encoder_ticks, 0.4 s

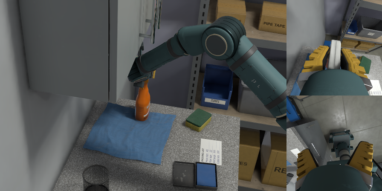R joints -43 37 -9 104 -14 52 44, 459 75 248, 0 0 -100, 0 -100 0, 87. L joints 68 30 -9 84 74 52 -121, 367 748 205, 81 9 -57, 11 -99 0, 23. Torso joints 184. Camera -905 384 1058, 78 22 -59, 31 -95 5
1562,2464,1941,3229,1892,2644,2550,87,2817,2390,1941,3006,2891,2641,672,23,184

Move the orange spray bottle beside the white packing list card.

1562,2464,1941,3229,1892,2644,2550,87,2817,2390,1941,3006,2891,2641,672,15,184
